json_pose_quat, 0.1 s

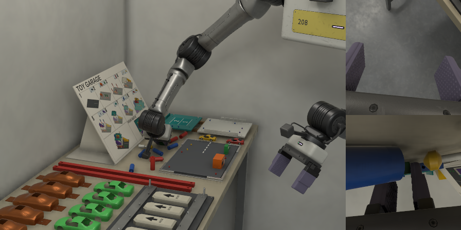R 276 -510 24, -64 -42 -64, 55 -84 1, 21. L 466 198 181, 54 -19 -82, -34 -94 0, 94. Base. Camera 1451 893 724, -62 -72 -31, -76 65 2
{"right": {"position": [0.276, -0.510, 0.024], "rotation": [0.123, 0.869, 0.259, -0.404], "gripper": 0.021}, "left": {"position": [0.466, 0.198, 0.181], "rotation": [0.050, 0.940, -0.164, 0.296], "gripper": 0.094}, "base": [0.000, 0.000, 0.000]}

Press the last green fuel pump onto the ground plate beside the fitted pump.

{"right": {"rotation": [0.123, 0.869, 0.259, -0.403], "gripper": 0.000}}
